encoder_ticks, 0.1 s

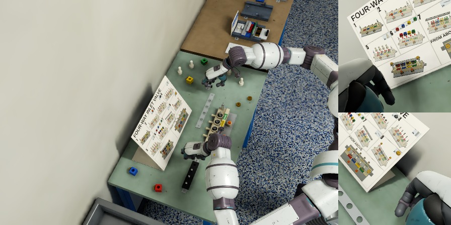R joints 65 55 -40 106 58 -70 16, 739 -299 133, 1 -1 -100, 93 36 1, 13, tips 24 35 133, 26 81 136, 8 55 93. L joints 77 47 -64 121 33 -92 75, 679 159 109, 3 1 -100, -97 -22 -3, 10, tips 24 -37 133, 26 -79 135, 9 -55 93. Torso joints 503. Base. Camera 334 975 1772, 28 -50 -82, -91 -40 -7
2783,2676,1597,3259,2711,1248,2232,13,24,35,133,26,81,136,8,55,93,2921,2583,1314,3421,2422,1000,2903,10,24,-37,133,26,-79,135,9,-55,93,503,0,0,2048

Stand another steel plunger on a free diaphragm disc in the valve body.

2783,2676,1596,3258,2711,1248,2231,13,24,35,133,25,81,136,8,55,92,2893,2619,1315,3409,2411,1037,2908,10,24,-37,133,26,-79,135,9,-55,93,503,0,0,2048
